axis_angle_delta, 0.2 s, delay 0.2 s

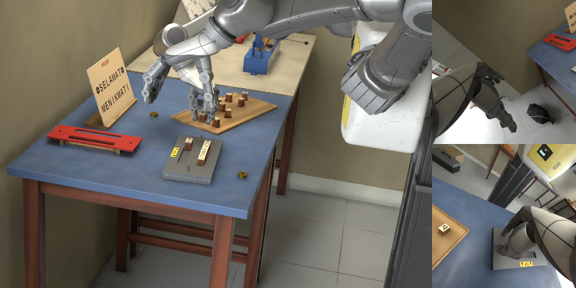R 514 -159 79, 0 0 -100, -94 34 0, 12, tips 15 31 134, 17 71 136, 7 47 80, -11 44 71. L 446 400 332, 0 0 -100, -100 0 0, 104, tips 9 10 133, 25 -112 135, 6 -113 135, -11 -113 131. Base. Camera 151 1683 815, 16 -90 -40, -97 -21 9

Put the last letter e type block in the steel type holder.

right position: -2.2 -12.5 0.3; rotation: 0.00 0.02 -1.00 34.6; gripper: 1.2; thumb: 0.0 0.0 0.0; index: 0.0 0.0 0.0; middle: 0.0 0.0 0.0; ring: 0.0 0.0 -0.1
left position: -0.1 0.0 0.0; rotation: 0.93 -0.20 0.31 0.1
